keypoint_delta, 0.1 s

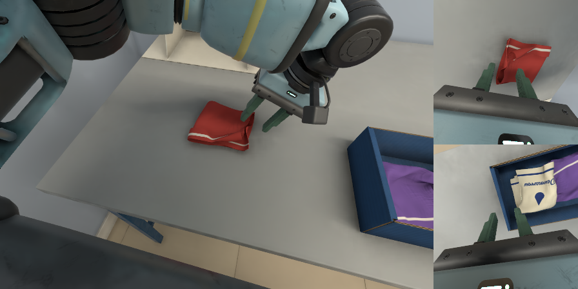R 541 223 88, -1 100 1, -97 -1 24, 35. L 83 312 280, -39 92 8, -89 -40 22, 43. Base. Head 14 55. Camera 362, 0 82 57, 100 0 0

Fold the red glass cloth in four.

R500501500 L488478503518513495522502494 B500500500
